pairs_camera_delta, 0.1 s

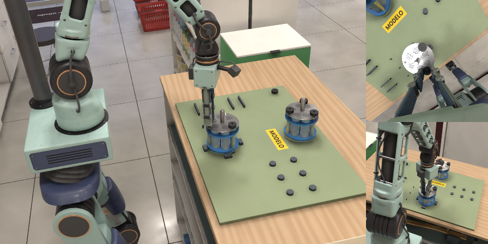R 77 -17 1256, 6 82 56, -23 56 -80, 22. Base. Camera 832, -7 -82 -56

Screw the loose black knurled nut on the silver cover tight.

position x=+0 y=-1 z=+1 rotation rx=+0.9 ry=+11.5 rz=+7.9 grip=+10 | base forward=+0 left=+0 turn_left=+0.0
